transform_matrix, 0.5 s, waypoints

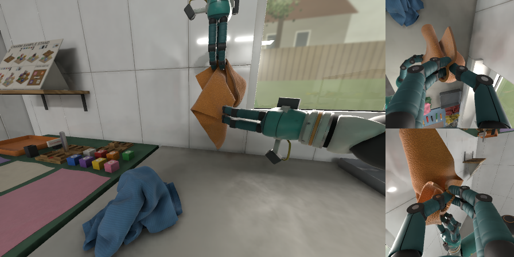R 531 21 1035, 51 86 6, -86 52 -1, 0, tips 0 -4 142, 12 6 144, -12 7 145. L 590 57 1160, 26 0 -96, 96 0 26, 0, tips 0 6 142, 12 -5 144, -12 -9 145. Base. Head 15 15. Camera 198 24 1081, 93 25 -26, 26 -97 0
right matrix: 0.035 -0.857 0.514 0.531 0.047 0.515 0.856 0.021 -0.998 -0.005 0.059 1.035; gripper: 0.000; thumb: 0.000 -0.004 0.142; index: 0.012 0.006 0.144; middle: -0.012 0.007 0.145
left matrix: 0.002 0.965 0.262 0.590 1.000 -0.002 0.002 0.057 0.003 0.262 -0.965 1.160; gripper: 0.000; thumb: 0.000 0.006 0.142; index: 0.012 -0.005 0.144; middle: -0.012 -0.009 0.145
base: 0.000 0.000 0.000
head: 0.263 0.262

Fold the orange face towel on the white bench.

right matrix: -0.077 -0.876 0.477 0.521 -0.161 0.483 0.861 -0.026 -0.984 -0.011 -0.178 1.061; thumb: 0.000 0.013 0.132; index: 0.012 -0.007 0.138; middle: -0.012 -0.008 0.137
left matrix: 0.000 0.964 0.265 0.590 1.000 0.000 0.002 0.057 0.002 0.265 -0.964 1.160; thumb: 0.000 -0.011 0.132; index: 0.012 0.007 0.138; middle: -0.012 0.008 0.137
head: 0.264 0.265
